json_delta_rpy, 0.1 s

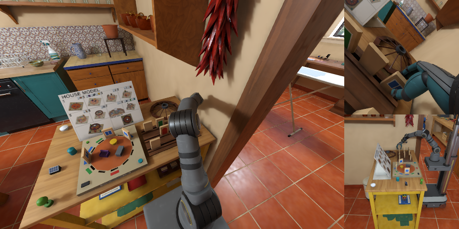R 557 -217 73, 3 0 -100, 100 3 3, 28, tips 13 19 104, 18 60 106, 4 60 105. Base. Camera 16 122 614, 68 -33 -65, -43 -90 0

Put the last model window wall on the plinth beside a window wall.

{"arm": {"grip": 0.25, "thumb": {"thumb_x": -0.1, "thumb_y": 3.1, "thumb_z": 0.5}, "index": {"index_x": 0.5, "index_y": -2.0, "index_z": 0.5}, "middle": {"middle_x": -0.5, "middle_y": -2.0, "middle_z": 0.5}}}
